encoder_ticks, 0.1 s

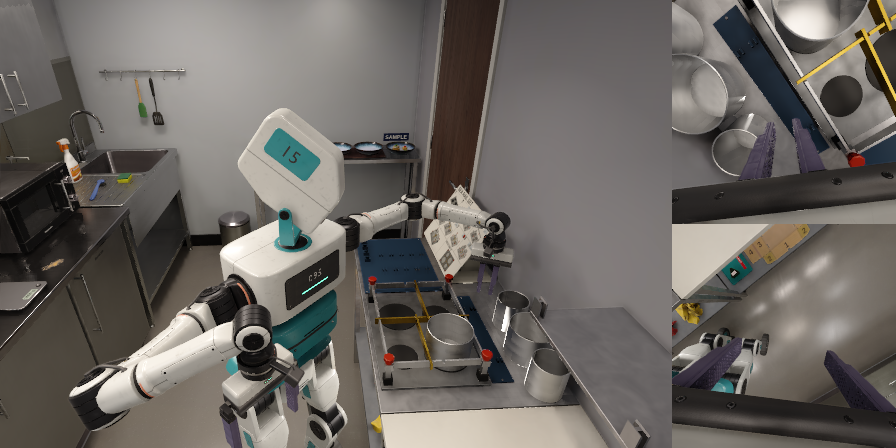R joints 111 74 -78 120 -67 114 -128, 329 -330 310, 0 0 -100, 0 -100 0, 128. L joints 91 83 -86 82 -90 95 -73, 407 570 168, 0 -1 -100, -95 -31 0, 26. Torso joints 399. Base. Camera 781 -631 1046, -58 66 -47, 75 66 -1
3306,2886,1163,3415,1281,3343,592,128,3080,2992,1074,2980,1021,3127,1219,26,399,0,0,2048

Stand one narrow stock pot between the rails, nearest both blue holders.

3311,2884,1159,3413,1282,3344,592,128,3105,2936,1047,2814,1006,3121,1086,26,398,0,0,2048
